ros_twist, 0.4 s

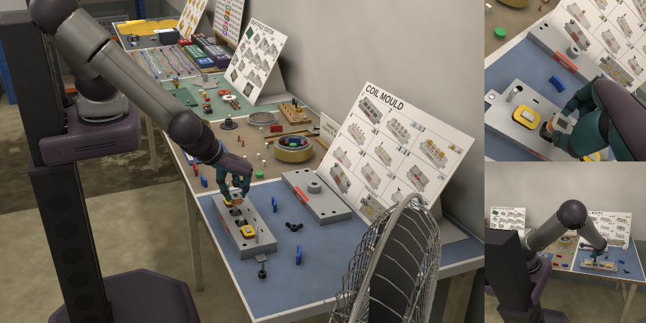R 334 -348 80, 0 0 -100, 100 3 0, 12, tips 15 28 124, 15 64 125, 7 45 62, -10 41 57, -22 41 51. Base. Camera 46 -1335 706, 26 85 -46, 95 -32 -4

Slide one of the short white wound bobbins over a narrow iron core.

twist: {linear: {x: -0.002, y: -0.003, z: -0.011}, angular: {x: 0.00, y: 0.00, z: -0.01}}
gripper: {position: 0.000}
thumb: {thumb_x: 0.000, thumb_y: 0.000, thumb_z: 0.000}
index: {index_x: 0.000, index_y: 0.000, index_z: 0.000}
middle: {middle_x: 0.000, middle_y: 0.000, middle_z: 0.000}
ring: {ring_x: 0.000, ring_y: 0.000, ring_z: 0.000}
little: {little_x: 0.000, little_y: 0.000, little_z: 0.000}
cmd_vel: {linear: {x: 0.000, y: 0.000}, angular: {z: 0.000}}
